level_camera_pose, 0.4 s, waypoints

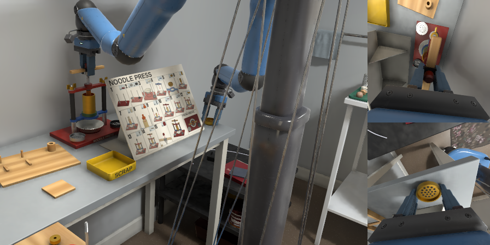R 154 577 1511, -18 97 -18, 70 0 -72, 57. L -345 337 1330, 0 100 0, -78 0 62, 27. Base. Camera 595, 2 37 93, 100 -6 0
R538644628482597482570500428057 L414584582500600500422500562027 B500500500

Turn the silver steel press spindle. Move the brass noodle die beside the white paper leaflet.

R538639626482597482569499428047 L414584582500600500401500517000 B499500500
